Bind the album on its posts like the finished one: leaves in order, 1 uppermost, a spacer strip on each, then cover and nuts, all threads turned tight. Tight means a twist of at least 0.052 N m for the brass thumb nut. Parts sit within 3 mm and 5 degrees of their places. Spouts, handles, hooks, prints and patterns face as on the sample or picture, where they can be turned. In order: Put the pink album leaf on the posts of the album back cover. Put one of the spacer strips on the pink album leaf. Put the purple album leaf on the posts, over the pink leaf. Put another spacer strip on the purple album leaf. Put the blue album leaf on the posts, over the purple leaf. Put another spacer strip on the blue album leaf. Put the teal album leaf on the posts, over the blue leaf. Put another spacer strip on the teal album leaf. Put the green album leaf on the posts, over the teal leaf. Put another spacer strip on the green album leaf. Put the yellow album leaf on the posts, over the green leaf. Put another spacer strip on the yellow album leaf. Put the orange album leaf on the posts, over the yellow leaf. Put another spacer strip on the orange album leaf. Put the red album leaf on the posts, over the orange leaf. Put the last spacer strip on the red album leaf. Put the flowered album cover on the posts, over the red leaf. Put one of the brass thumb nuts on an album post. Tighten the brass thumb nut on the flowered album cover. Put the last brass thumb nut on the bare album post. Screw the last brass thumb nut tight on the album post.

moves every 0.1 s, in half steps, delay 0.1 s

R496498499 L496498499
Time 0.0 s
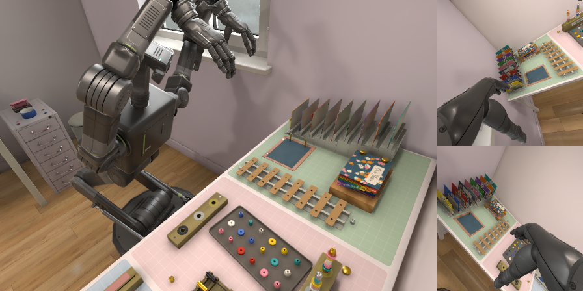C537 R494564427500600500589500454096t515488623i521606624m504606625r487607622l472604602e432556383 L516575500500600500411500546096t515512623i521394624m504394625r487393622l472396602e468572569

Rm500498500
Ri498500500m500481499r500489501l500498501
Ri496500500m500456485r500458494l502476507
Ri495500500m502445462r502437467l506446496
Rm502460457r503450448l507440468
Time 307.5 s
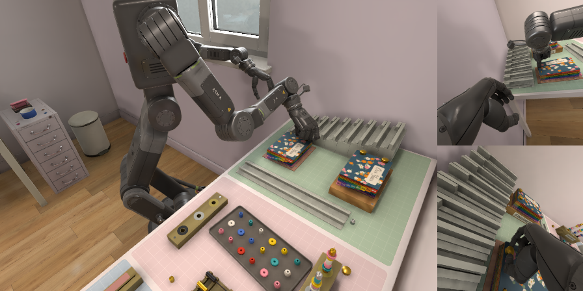C537 R579651449503600496557495418006t515532606i519561608m506545563r490543556l478542551e507607415 L546632514505593463407518532031t515476624i521430625m504431625r488430622l472428609e454590580

hold
Rt504506497i501492496
Rt501502499i500497499
Rt500499500i500501500
Rt500498500i500501500
Rt501497500i500502499
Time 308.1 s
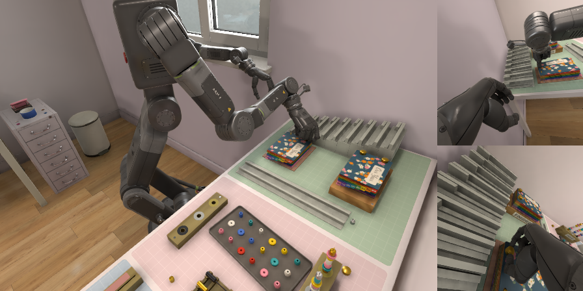C537 R579651449503600496557495418007t514531607i518563608m506545563r490543556l478542551e507607415 L546632514505593463407518532031t515476624i521430625m504431625r488430622l472428609e454590580

Rt501497500
Rt500495501i499506500m500500502r500499501l500499501
Rt501495500i499507500m500499506r500499504
Rl500499504
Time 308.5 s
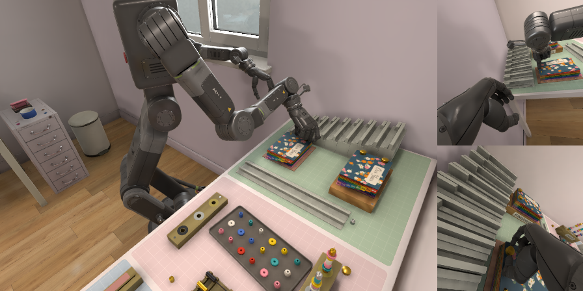C537 R579651449503600495557495418014t515526607i518567608m506544564r490542557l478541551e507607416 L546632514505593463407518532031t515476624i521430625m504431625r488430622l472428609e454590580

Rm500500506r500499507l501497505
Rt501499500m500500506l501499506
Rm500500505r500499505
Rr500500502l500501503
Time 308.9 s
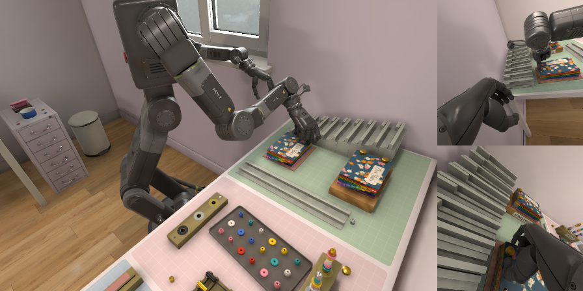C537 R579651449503600495557495418018t516523607i517571607m506544572r490541564l478539557e507607416 L546632514505593463407518532031t515476624i521430625m504431625r488430622l472428609e454590580

Rr500500501l500500502
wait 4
R500498498
hold
hold
R499498498
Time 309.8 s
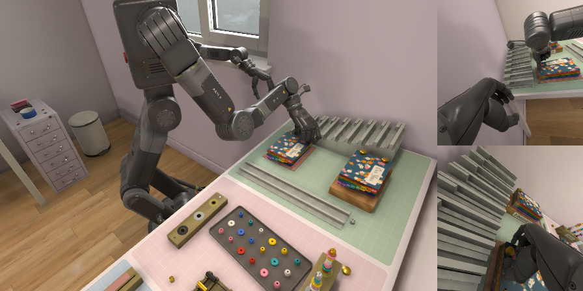C537 R579651449503600495557495418019t516523607i517571607m506544574r490540566l478539560e507607416 L546632514505593463407518532031t515476624i521430625m504431625r488430622l472428609e454590580

hold
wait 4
R499474498
R498450493
R497436470500498502500
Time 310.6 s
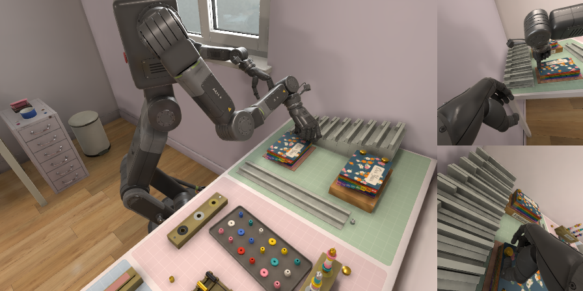C537 R579648449503600495557495418019t516523607i517571607m506544574r490540566l478539560e507607415 L546632514505593463407518532031t515476624i521430625m504431625r488430622l472428609e454590580

R494444443497494503500e507494446
R493456414497490505500e499492421
R491468397495488505500e490490409
R492472385495488505500
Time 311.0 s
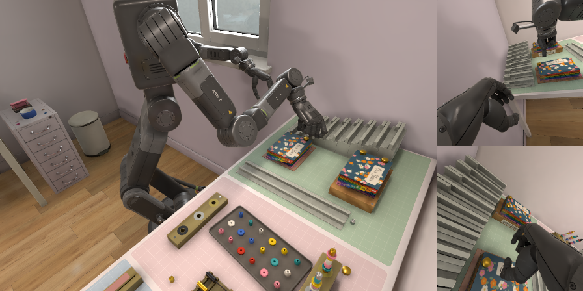C537 R578637436501600494561494421019t516523607i517571607m506544574r490540566l478539560e508605406 L546632514505593463407518532031t515476624i521430625m504431625r488430622l472428609e454591580

R492474385495488505500
R492474385494488507500
R492476385494488507500
R492482386495488505500e468464405
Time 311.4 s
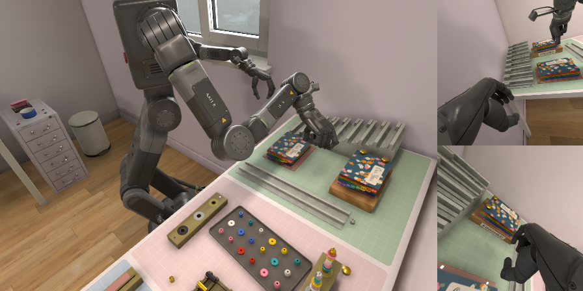C537 R577633413498599490567494426019t516523607i517571607m506544574r490540566l478539560e504602386 L546632514505593463407518532031t515476624i521430625m504431625r488430622l472428609e454591580

R490486384495488505500
R490492384495486505500
R490498386495486505500
R490504386495488505500
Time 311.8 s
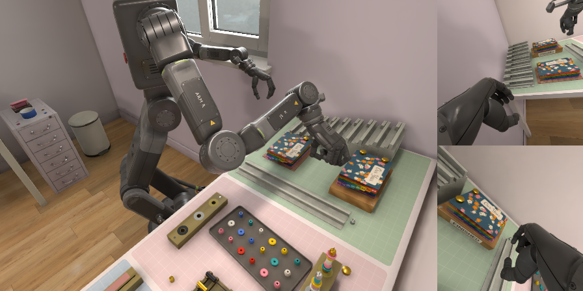C537 R576631389495599486574494433019t516523607i517571607m506544574r490540566l478539560e497594368 L546632514505593463407518532031t515476624i521430625m504431625r488430622l472428609e454590580

R492510386495488505500
R492518386495488505500e460444436
R492524386493488504500
R491528390493488504500
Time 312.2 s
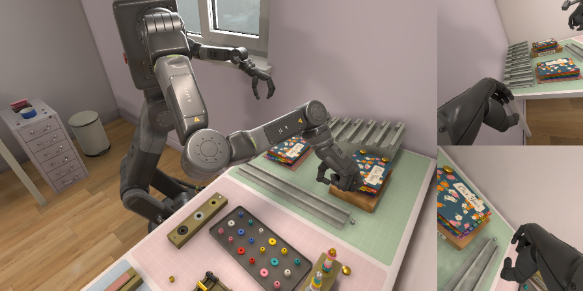C537 R574634366493598482580495440019t516523607i517571607m506544574r490540566l478539560e488584353 L545632514505593463407518532031t515476624i521430625m504431625r488430622l472428609e454591580

R491530390493488504500
R493530391493488502500
R493532391493488502500
R491532397495488503500
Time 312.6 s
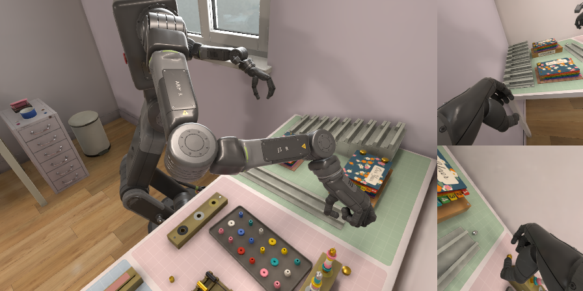C537 R573640343492597477585495448019t516523607i517571607m506544574r490540566l478539560e482575346 L545632514505593463407518532031t515476624i521430625m504431625r488430622l472428609e454591580

R493534407495490503500e496480491
R493538436495492503500
R496540468
R498528491
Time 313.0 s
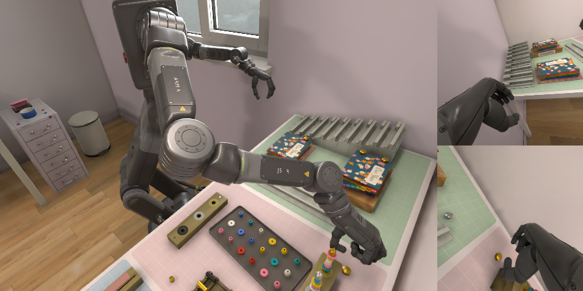C537 R572648326491596474588495454019t516523607i517571607m506544574r490540566l478539560e481572344 L545632514505593463407518532031t515476624i521430625m504431625r488430622l472428609e454590580

hold
hold
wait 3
R499496504
hold
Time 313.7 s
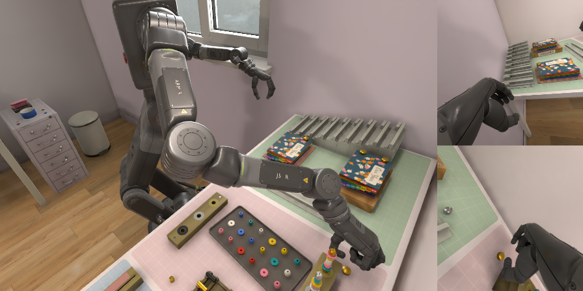C537 R572651326491596473588495454019t516523607i517571607m506544574r490540566l478539560e481574345 L545632514505593463407518532031t515476624i521430625m504431625r488430622l472428609e454590580

hold
hold
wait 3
R495512497
R490526491
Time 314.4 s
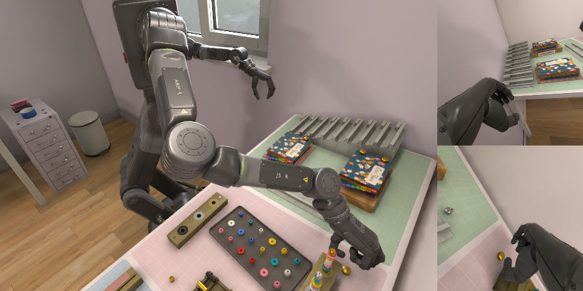C537 R572651326491596473588495454019t516523607i517571607m506544574r490540566l478539560e481574345 L545632514505593463407518532031t515476624i521430625m504431625r488430622l472428609e454590580

R488534491
R492532492
R495530497
R498526500
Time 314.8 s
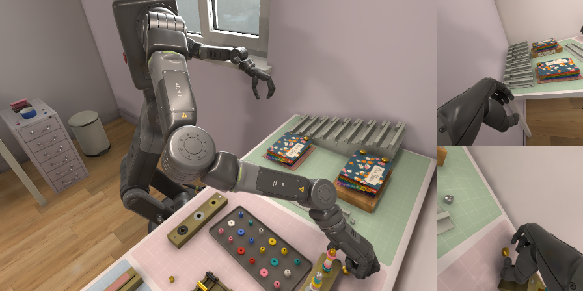C537 R570658324491596473588495453019t516523607i517571607m506544574r490540566l478539560e481577347 L545632514505593463407518532031t515476624i521430625m504431625r488430622l472428609e454590580

R500516502
hold
hold
Rt501503500i500497500
Rt501508500i500492500
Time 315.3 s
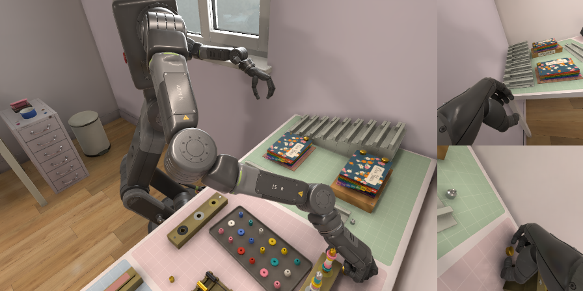C537 R570661324491596473588495454019t516523606i517571607m506544574r490540566l478539560e481580349 L545632514505593463407518532031t515476624i521430625m504431625r488430622l472428609e454590580

Rt501505500i500499500
Rt501503499i500498499m500500498r500500498l501500498
Rt501502499i500498499m500500497r500500497
Rm500500497r500500497l501500497
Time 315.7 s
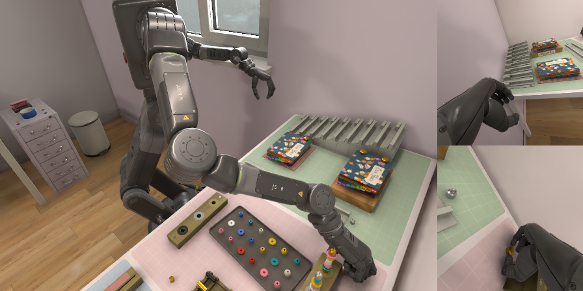C537 R570661324491596473588495454012t517528606i517567607m506544573r490540565l478539559e481580349 L545632514505593463407518532031t515476624i521430625m504431625r488430622l472428609e454590580

Rm500500497r500500497
Rt500502500i500498500m500500497r500500497l500500498
Ri500499500m500500497r500500497l500500498
Rr500501498l500501498
